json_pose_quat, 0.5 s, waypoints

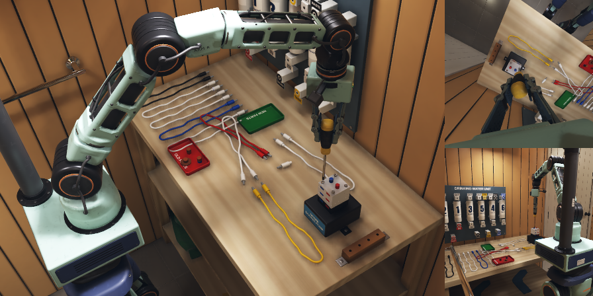R 575 -181 1165, 0 0 -100, -70 72 0, 28. Base. Camera -26 -881 2037, 30 65 -70, 86 -50 -9
{"arm": {"position": [0.575, -0.181, 1.165], "rotation": [0.000, 0.377, -0.926, 0.000], "gripper": 0.028}, "base": [0.000, 0.000, 0.000]}

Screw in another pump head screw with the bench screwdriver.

{"arm": {"position": [0.576, -0.180, 1.158], "rotation": [0.001, 0.746, -0.666, 0.000], "gripper": 0.000}}
